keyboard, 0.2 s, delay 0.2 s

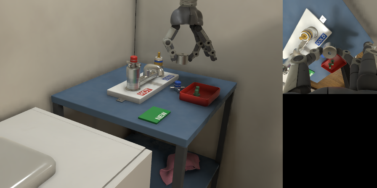R 164 258 1012, -1 100 0, 99 0 15, 39, tips 0 -33 176, 30 109 169, 0 29 178, -30 108 169. Base. Camera 369, 2 38 92, 100 -4 0

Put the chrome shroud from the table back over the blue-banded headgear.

> a28 r14 w9 q5 x14 index 0 -5 3 ring 0 -2 1
